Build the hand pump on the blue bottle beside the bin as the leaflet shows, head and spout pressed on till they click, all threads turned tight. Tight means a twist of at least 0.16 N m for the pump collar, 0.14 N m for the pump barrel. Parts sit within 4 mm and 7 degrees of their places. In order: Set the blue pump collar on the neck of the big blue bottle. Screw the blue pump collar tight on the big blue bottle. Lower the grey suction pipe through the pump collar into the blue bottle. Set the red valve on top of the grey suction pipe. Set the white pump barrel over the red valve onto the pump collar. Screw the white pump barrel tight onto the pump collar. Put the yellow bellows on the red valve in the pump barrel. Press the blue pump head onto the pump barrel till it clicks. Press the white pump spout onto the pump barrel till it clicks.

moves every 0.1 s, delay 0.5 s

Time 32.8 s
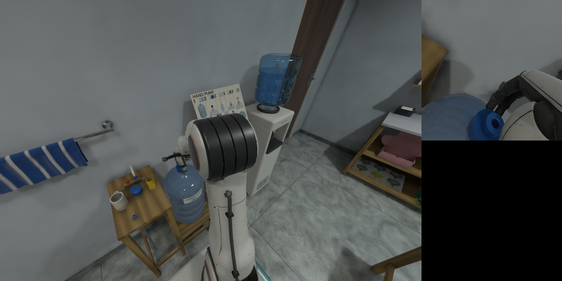C537 R456664403500600500454500589076t521518676i534615678m509615678r486557594l470555585e506539298

R500499500500483501500
R501499500499483501500
R501499500499474500500
R500500500500463500500
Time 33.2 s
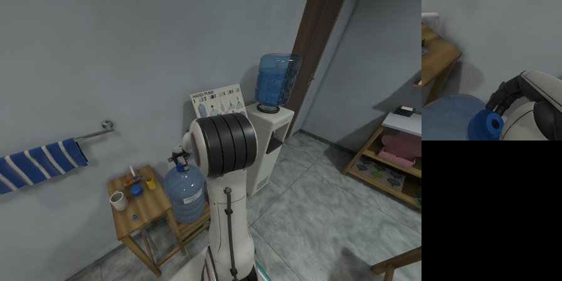C537 R456663403500600500438500578076t521518676i534615678m509615678r486557594l470555585e506539300

R500500500499462501500t500505500i500495500m500495500
R501500500499467501500t500511500i500489500m500490500
R501500500499476500500t501509500i499496500m500496500r500500499l500500499
R501500499499489500500t501500500i500499500r499500500l500500499
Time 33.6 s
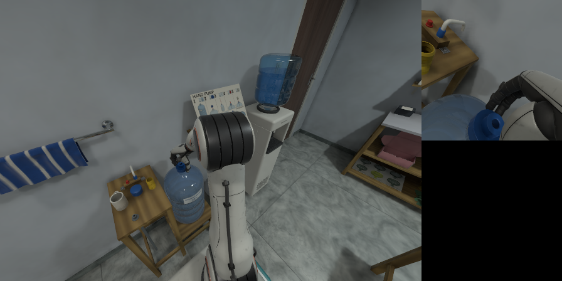C537 R455663403500600500420500560076t521518676i534615678m509615678r486557594l470555585e507541305

Rt500498500m500497500
R502500499499500500500t500511498i500492499m500493498r500500499l500500499
Rt501529495i499485498m499485497r500500496l501501497
Rt503542489i498478496m499480494l501501496
